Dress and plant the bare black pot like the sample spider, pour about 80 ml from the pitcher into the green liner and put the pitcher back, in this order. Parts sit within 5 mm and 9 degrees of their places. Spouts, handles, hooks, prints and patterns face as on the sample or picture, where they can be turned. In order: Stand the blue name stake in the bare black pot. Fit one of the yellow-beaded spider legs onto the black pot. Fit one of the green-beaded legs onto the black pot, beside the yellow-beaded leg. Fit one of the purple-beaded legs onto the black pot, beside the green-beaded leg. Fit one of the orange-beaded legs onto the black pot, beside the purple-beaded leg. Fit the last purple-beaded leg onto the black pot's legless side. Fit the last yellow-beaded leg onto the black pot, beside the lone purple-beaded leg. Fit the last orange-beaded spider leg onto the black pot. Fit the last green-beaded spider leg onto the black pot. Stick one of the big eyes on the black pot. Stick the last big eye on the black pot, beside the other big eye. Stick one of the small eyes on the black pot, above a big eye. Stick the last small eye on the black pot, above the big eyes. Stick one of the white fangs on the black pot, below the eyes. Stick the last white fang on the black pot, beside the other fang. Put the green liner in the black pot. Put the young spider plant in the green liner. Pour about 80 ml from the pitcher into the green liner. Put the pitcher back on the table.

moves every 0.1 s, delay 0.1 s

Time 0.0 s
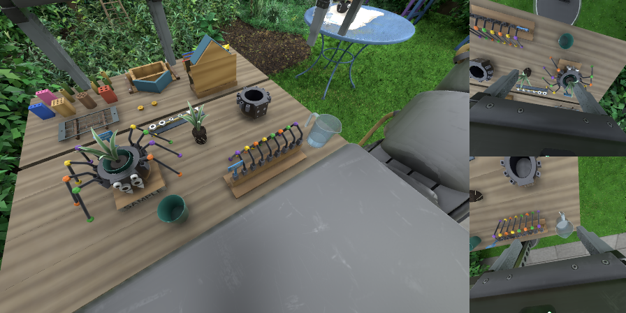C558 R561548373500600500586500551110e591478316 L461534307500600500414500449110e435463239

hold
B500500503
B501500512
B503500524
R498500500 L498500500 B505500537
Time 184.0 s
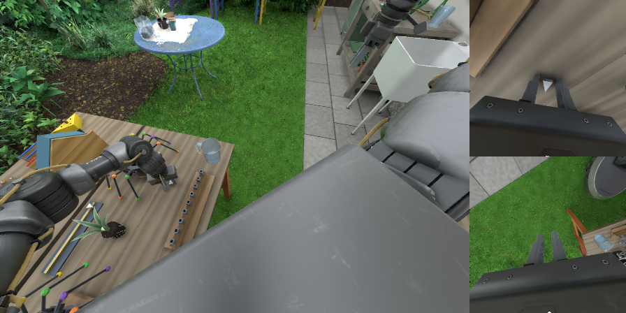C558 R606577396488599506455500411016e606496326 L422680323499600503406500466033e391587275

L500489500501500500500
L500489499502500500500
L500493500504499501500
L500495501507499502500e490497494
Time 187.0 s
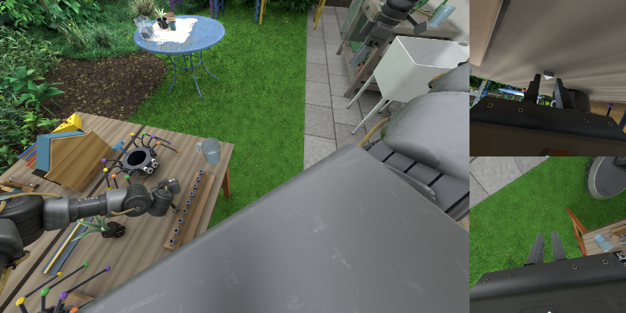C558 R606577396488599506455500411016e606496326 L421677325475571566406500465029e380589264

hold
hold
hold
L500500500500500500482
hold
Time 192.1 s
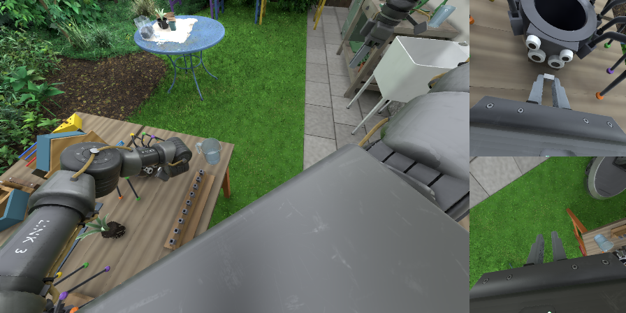C558 R606577396488599506455500411016e606496326 L408672339437572530539496592018e419580290

L498501502498504502500
hold
L500500500
hold
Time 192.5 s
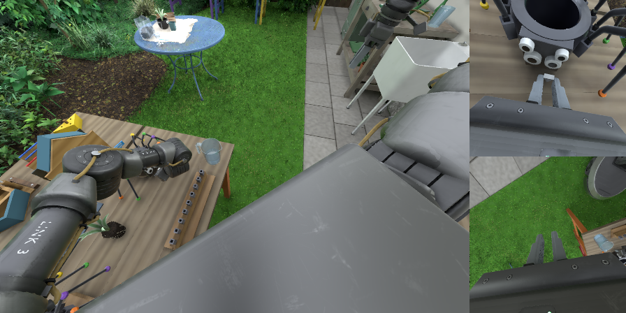C558 R606577396488599506455500411016e606497326 L408673340436571531543500590018e419581290

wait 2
L493501503500500502500e498505498
L487502507e495508496
L485503507500501502500e494507496
L489501505e494502498
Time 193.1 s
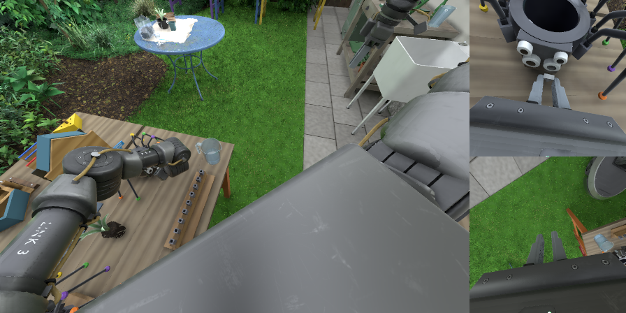C558 R606577396488599506455500411016e606496326 L406673341435570531543500590018e418583289

L493500503e494501498
L496499502e496502498
Le496501498
hold
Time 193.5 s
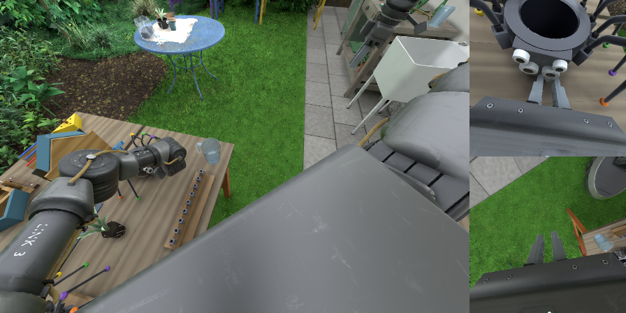C558 R606577396488599506455500411016e606496326 L403674343435569531544501590018e416584288

hold
hold
hold
L497500501500500500509
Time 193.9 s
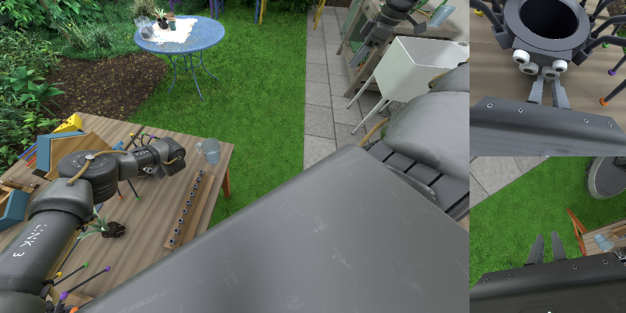C558 R606577396488599506455500411016e606497326 L403674343435569532544500590018e416584288

L497500501500500500509
L496500501
L496500501500500500510
L496500501500500500509
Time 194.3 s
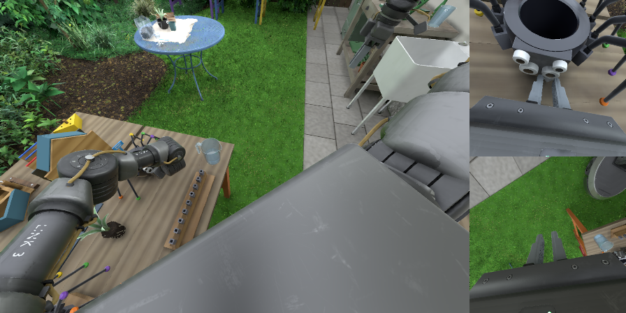C558 R606577396488599506455500411016e606497326 L402674343435570531544500590019e416584288

hold
hold
hold
hold
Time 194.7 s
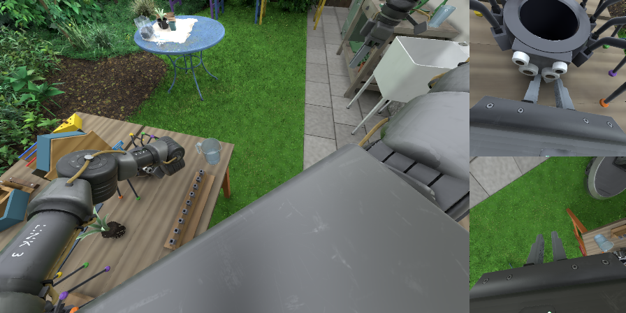C558 R606577396488599506455500411016e606496326 L402674343435570531544501590028e415584288

hold
hold
hold
hold
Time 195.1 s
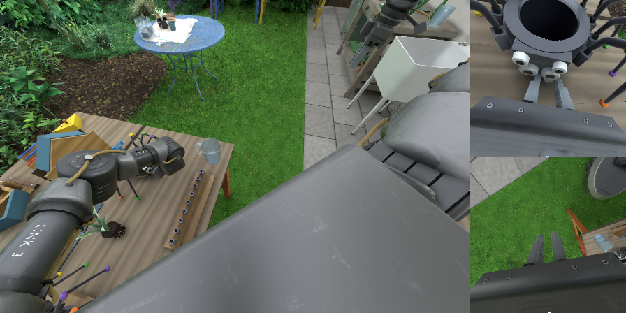C558 R606577396488599506455500411016e606496326 L402674343435570531544501590028e415584288

hold
L503500498
L507499495
L511498492
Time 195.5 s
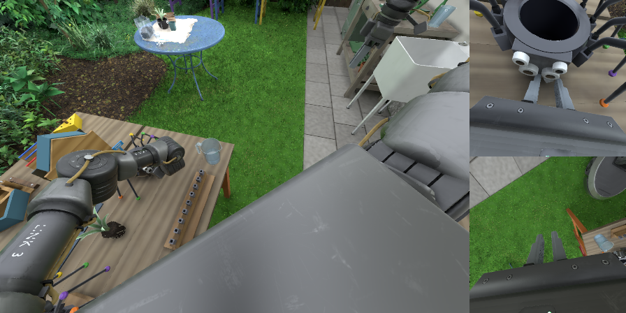C558 R606577396488599506455500411016e606497326 L402674343435570531544501590028e415584288

L510495490500500499500
L507487485499500497500
L502478480499501494500e473475500
L495469474499501491500e464459500
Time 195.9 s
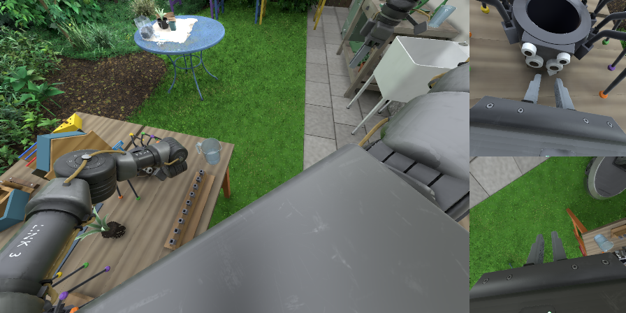C558 R606577396488599506455500411016e606496326 L406671339436571531544500590028e414583288

L489463468498501489500e459444498
L484461464497500489500e461436495
L481462463497499490500e464435491
Re500501500 L476465462497498491500e460445482
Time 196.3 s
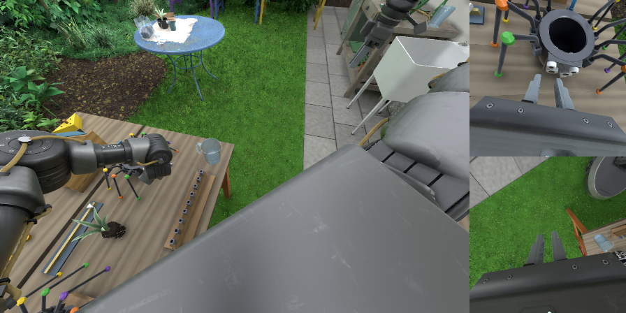C558 R606577396488599506455500411016e606497326 L404660330445578531545496589028e399563287

L471467463496498492500e455456472
Re499498499 L466471464496498492500e449465463
L461475465496498492500
L457479467497497493500
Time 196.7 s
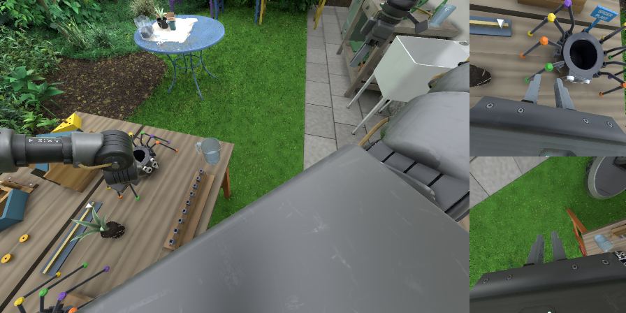C558 R606576396488599506455500411016e605496326 L392644314455585527543494590028e382544277

L454486470497497494500e452489446
L451492474497496495500
L448500478496495495500
L447508483497494496500
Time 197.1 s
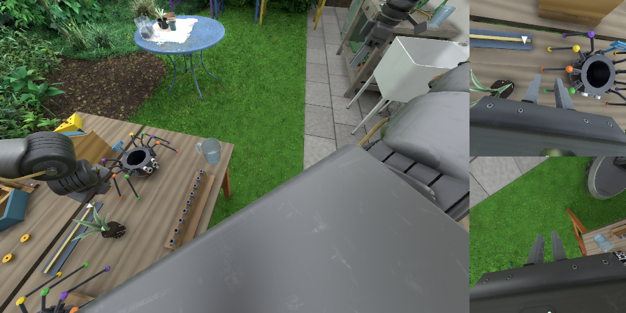C558 R606577396488599506455500411016e605496326 L375639302462590522539494592028e364539257

L446514487497494497500e478518464
L449521490497493498500e485522474
L451527493497492499500e491525485
Re500499500 L457534497498493500500e498525497
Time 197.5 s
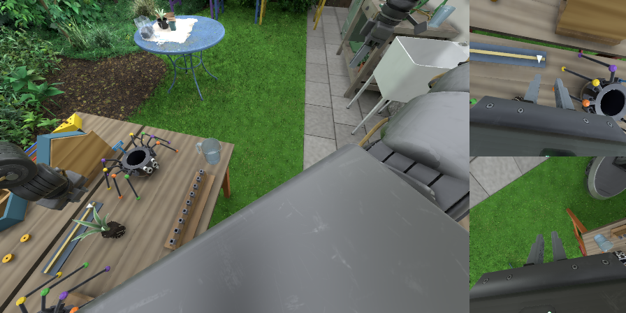C558 R606577396488599506455500411016e605496326 L357643297464592515532496595028e355545243

L462539499498493500500
L473541500499495501500
L482537501
L492529501500499501500
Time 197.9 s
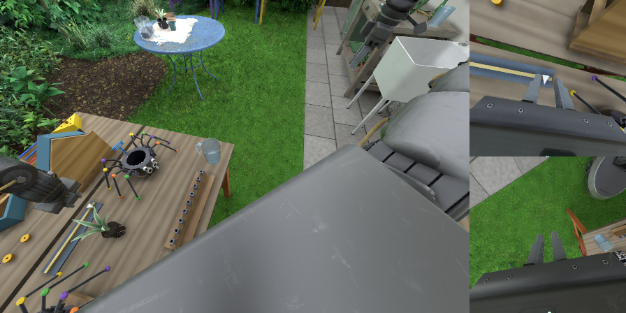C558 R606577396488599506455500411016e606496326 L339658295464593508522500598028e355555243

L497519501
L500510500
hold
hold
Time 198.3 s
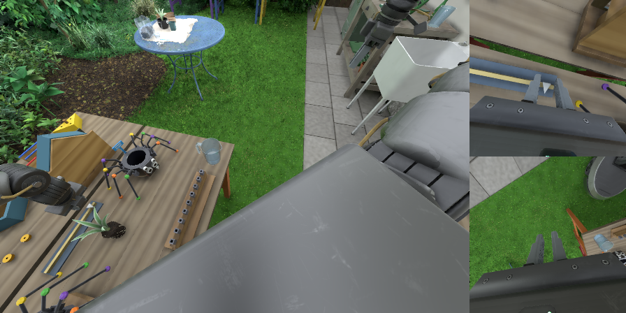C558 R606577396488599506455500411016e606496326 L337667296463593507521500598028e356561245

hold
hold
L501503501
L502507501
L502512501
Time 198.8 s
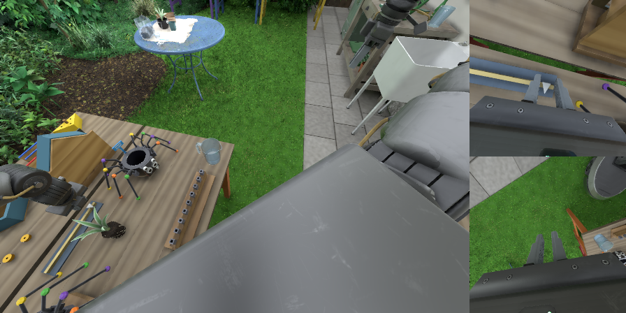C558 R606577396488599506455500411016e605496326 L337668296463593508521500598028e356562245

L501515501500500499500
L501514501
L500510500
L500505500
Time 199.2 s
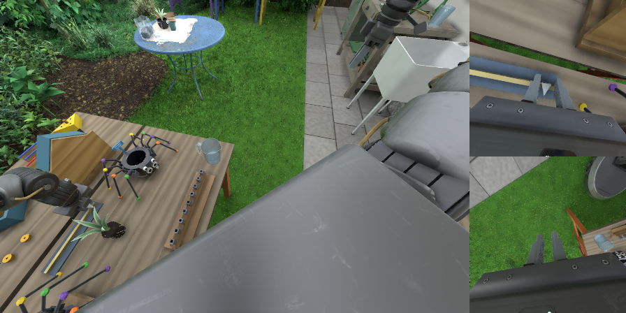C558 R606577396488599506455500411016e605496326 L338673296464593507521500598028e358566246

hold
hold
hold
L500500499500500500482
hold
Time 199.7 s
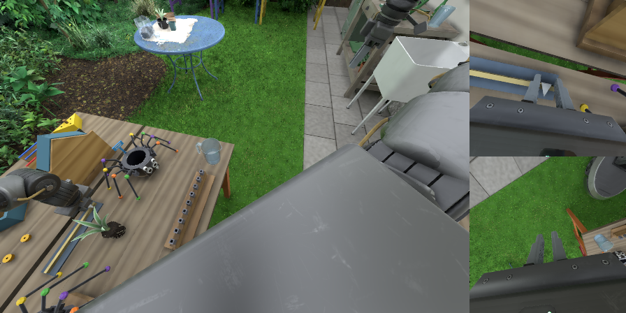C558 R606577396488599506455500411016e605496326 L338674296464593508521500598028e358567246

hold
L500499500
hold
hold
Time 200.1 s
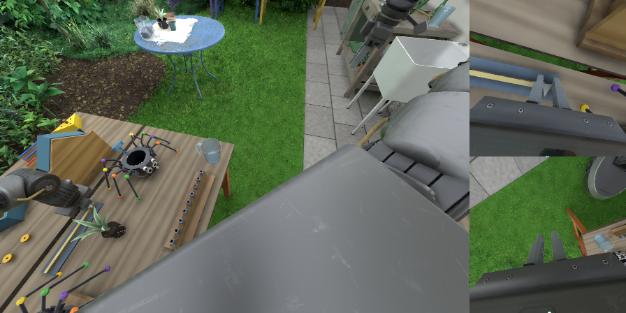C558 R606577396488599506455500411016e605496326 L338674296464593508521500598019e358567246

L500497500
L500492500
L502484499501498500500
L506478498501493499500
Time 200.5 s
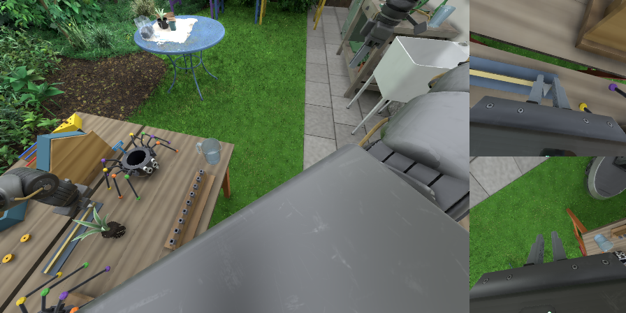C558 R606577396488599506455500411016e606496326 L338672296464593508521500598019e358566246

L510476497501488498500
L513478497501484497500
L515480497502482496500
L517482497502480496500
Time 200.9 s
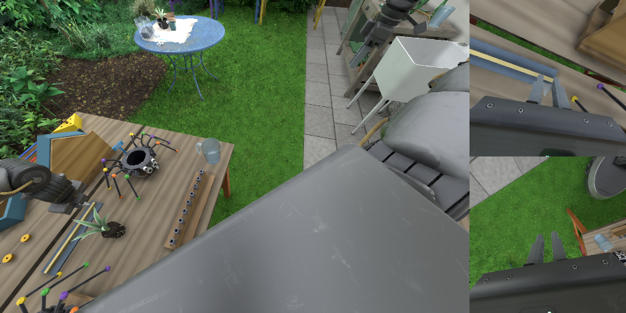C558 R606577396488599506455500411016e605496326 L342663295465594504504497600019e356561245

L519484497501480496500
L520485497500480496500
L522486498500480496500
L525487499500479497500e506493512
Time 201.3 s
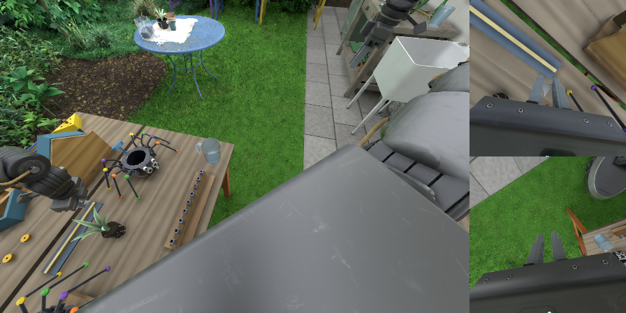C558 R606577396488599506455500411016e605496326 L349657294470595497477496597019e357558246

L527489500500480497500e508490516
L528490501499480497500e510488518
L530491502499480496500e511489520
L532494502499479496500e512488519
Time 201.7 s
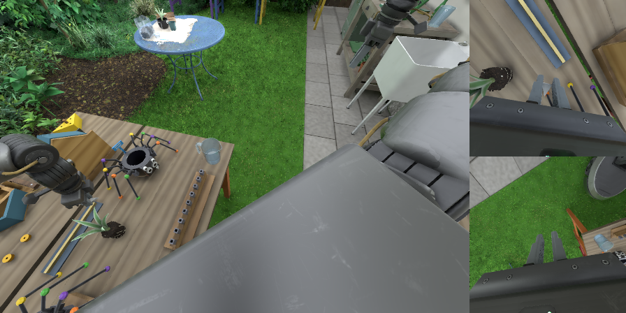C558 R606577396488599506455500411016e605496326 L359652294476597489451498587019e359555252

L532496504499479497500e514489520
Re500500499 L533498505498479497500e516489523
L535500507498480497500e517494523
L535502508498480497500e516500521
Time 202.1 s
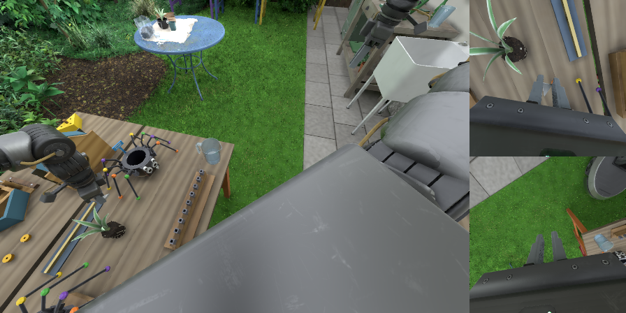C558 R606577396488599507455500411016e605496326 L372651296484597482429501570019e365551260

L536504509498480498500e519500522
L536506511497480498500e521503522
Re500501500 L536509512497480498500e521510522
L536511514497479498500
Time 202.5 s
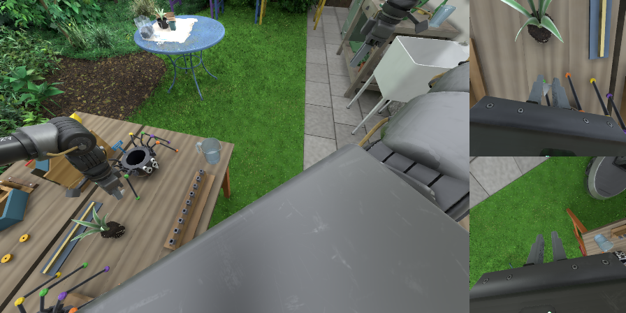C558 R606575396488599507455500411016e605494326 L386651300493597476413505549019e372548269

L536511515497480499500e524514521
L536516515497480500500e528514523
L534515517497480500500e529514523
L533516518497480501500
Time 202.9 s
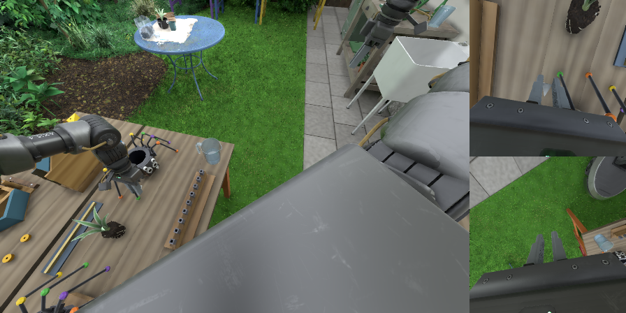C558 R606577396488599506455500411016e605496326 L400658305501596471403508522019e382556277

L531518519497480501500
L529519519497480501500
L526518519496480502500
L524518518496480503500
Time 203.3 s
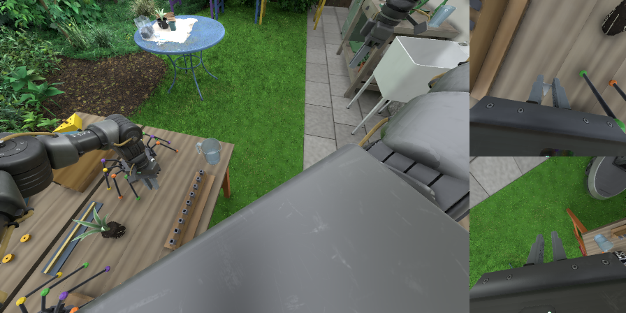C558 R606577396488599506455500411016e605496326 L411664312508594468400507498019e394565284

L521517516496482503500
L518516514497484503500
L513513512498488503500e538515509
L509511509499491503500e530511506
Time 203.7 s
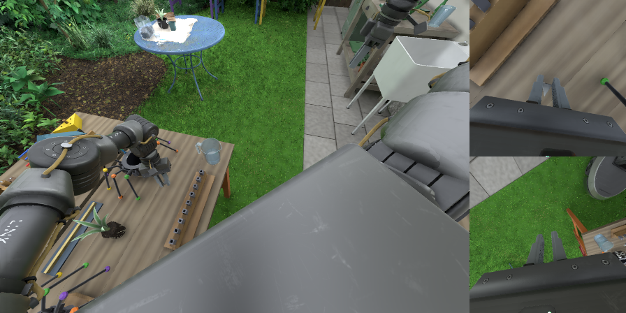C558 R606577396488599506455500411016e605496326 L420671319513593465404502471019e411574289

L505507506e519507503
L502504503500498500500e509504501
Le502501501
hold
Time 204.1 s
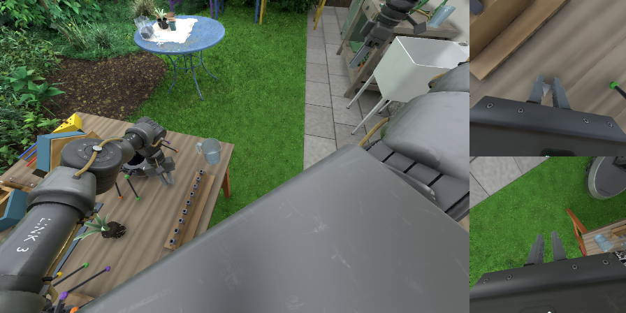C558 R606577396488599506455500411016e605496326 L422674321513593465406500465019e420578291

hold
hold
hold
L500505500500500501500
L500511501501500501500
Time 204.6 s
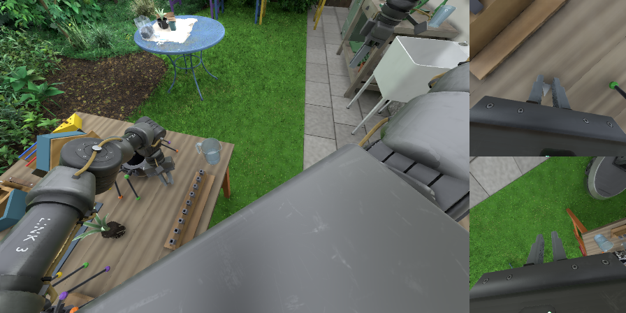C558 R606577396488599506455500411016e605496326 L422674321514593465406500465019e420577291

L501514501
L500511501
L500507500
hold
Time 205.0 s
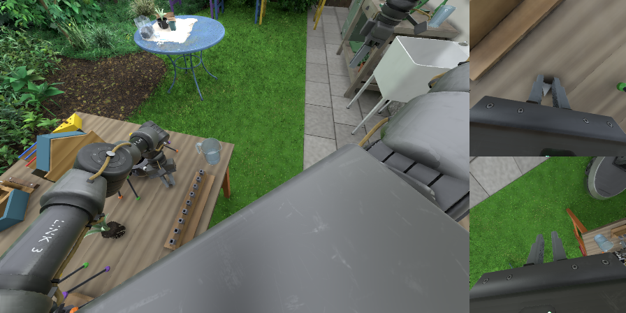C558 R606577396488599506455500411016e605496326 L422678321513593465406500465019e423581291

hold
hold
L500500500500500500514
hold
hold
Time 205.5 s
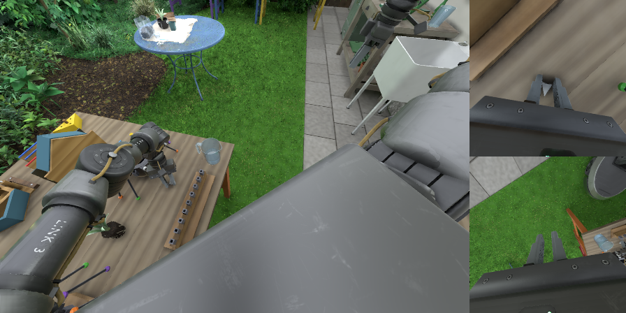C558 R606577396488599506455500411016e605496326 L422679321513593466406500465030e424582291

hold
L500497499
L500492499
L499488499
L499486499501500500500
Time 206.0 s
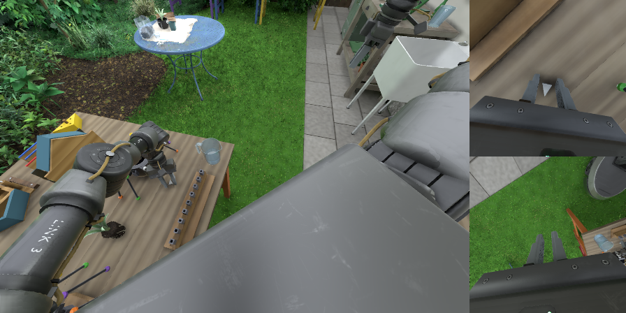C558 R606577396488599506455500411016e605496326 L422678321513593466406500465033e422581291

L499488499504500501500
L499491500508501502500
L499495501512501503500
L498498502515501504500
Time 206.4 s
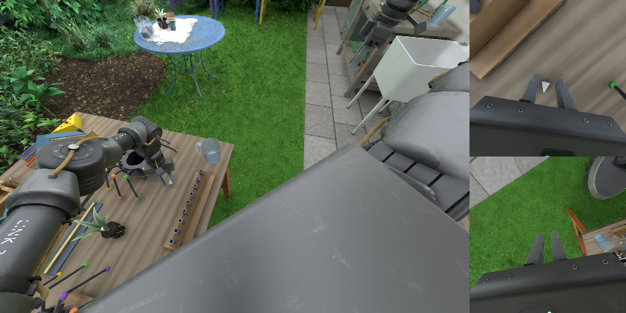C558 R606577396488599506455500411016e605496326 L422673321512594469406500465033e410575289

L498499502518500504496
L499500501519501504500
L499500502519500505500e467497480
L500501502519500505500
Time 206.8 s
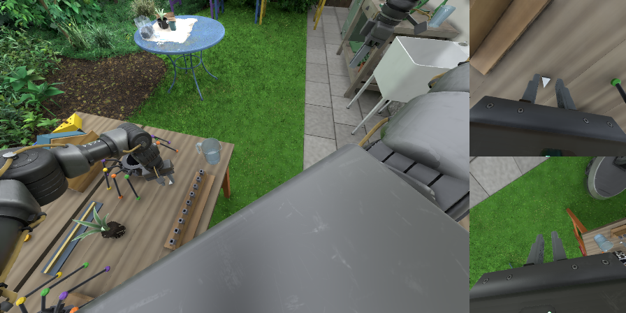C558 R606577396488599506455500411016e605496326 L421673322505600493406502467029e392573281

L499501502519500505500
L499501502519500505500
L499499502519500506500
L500498503519500506500
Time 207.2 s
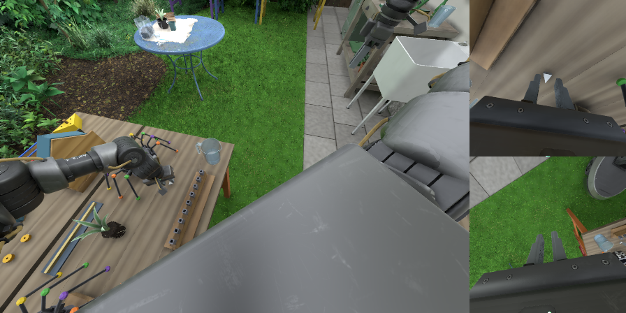C558 R606577396488599506455500411016e605496326 L421673323499599515406504467029e383574275

L500497503519499507500e491507490
L499497503519499507500
L500497502519499507500
L500497502519498508500e493520486
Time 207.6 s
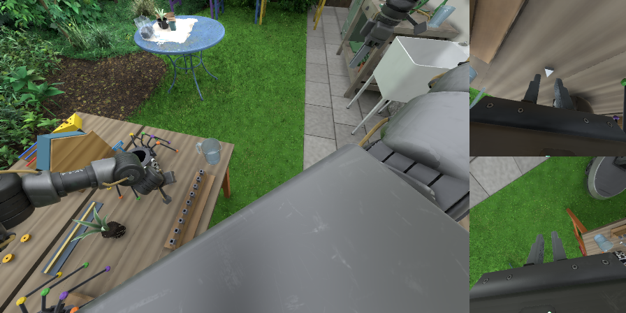C558 R606577396488599506455500411016e605496326 L421672324489590542405504468029e380577270

L499497501517498508500
L499498500514498507500
L499499500511499506500
L500501500508499504500e501507497
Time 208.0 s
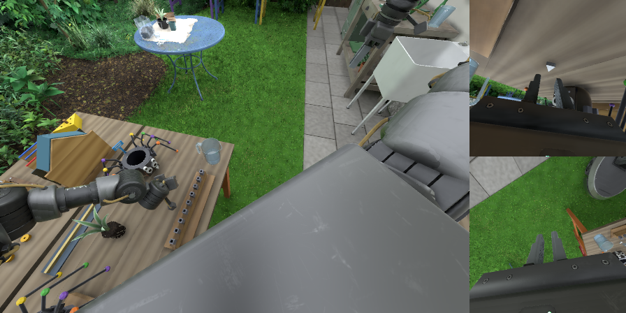C558 R606577396488599506455500411016e606496326 L421671325479577561406502466029e378583266

L501501500505499503500
hold
L500500500
hold
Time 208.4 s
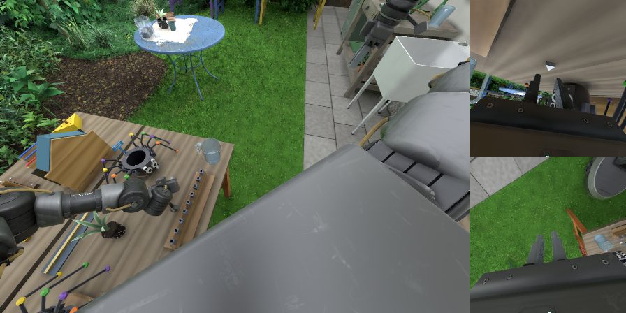C558 R606577396488599506455500411016e605496326 L421671325475571566406500465029e379585266

hold
hold
L500503500500501500500
L499507501
L499512501
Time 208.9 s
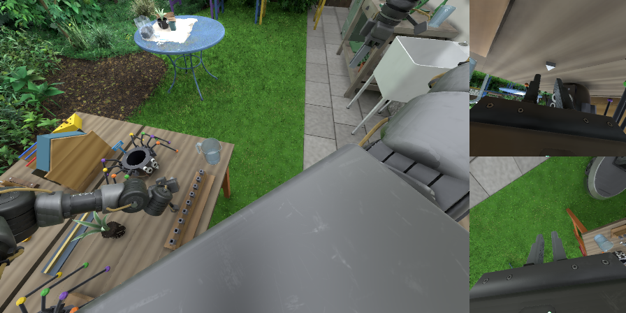C558 R606577396488599506455500411016e605496326 L421671325475571566406500465029e379585266

L499515502500501500500e505505502
L500514501e503507499
L500511500e502508497
hold
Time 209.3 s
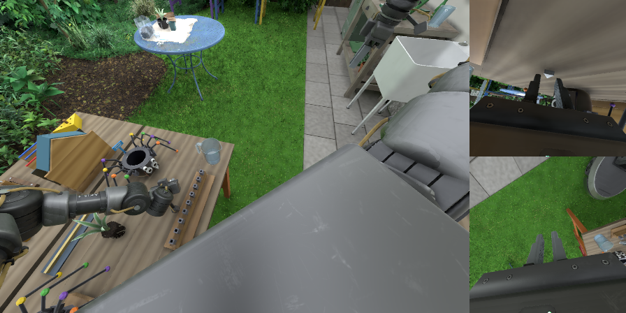C558 R606577396488599506455500411016e605496326 L421676325476571566406500466029e380586267

hold
hold
L500500500500500500482
hold
hold
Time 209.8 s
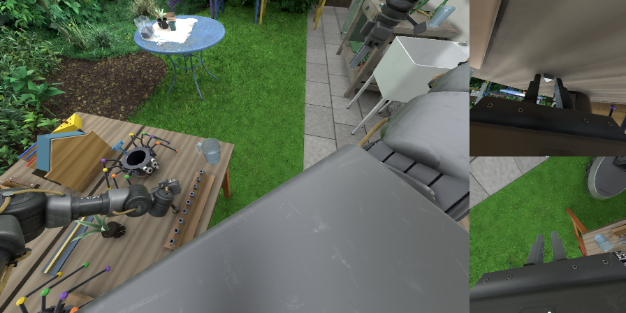C558 R606577396488599506455500411016e605496326 L421678325476571566406500466029e381587266

hold
hold
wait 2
L500496500
L499492500
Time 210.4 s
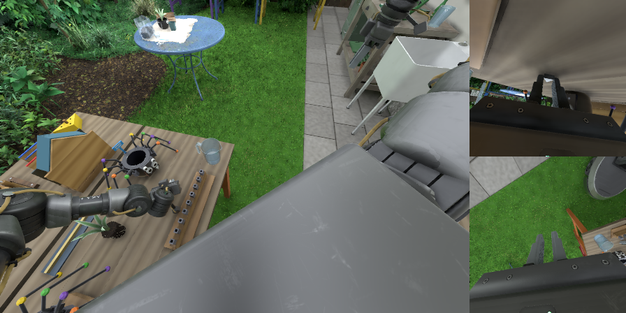C558 R606577396488599506455500411016e605496326 L421678325476571566406500466018e381588266

L499492500499502502500
L499496500497505504500
L498498500494508507500
L498499501492510510500
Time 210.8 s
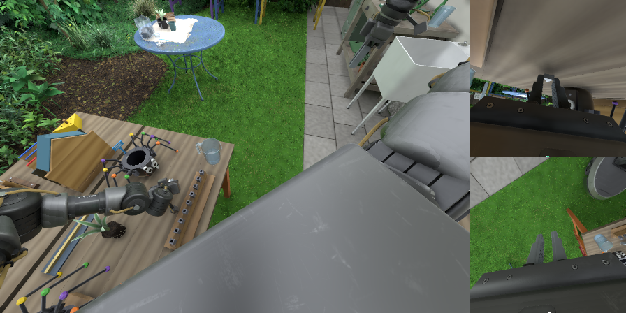C558 R606577396488599506455500411016e606496326 L420676325477572566405496470018e380587266

L497499501491512512500
L497500500491513512500e507493510
L496499500490513512500
L496499500489513512500
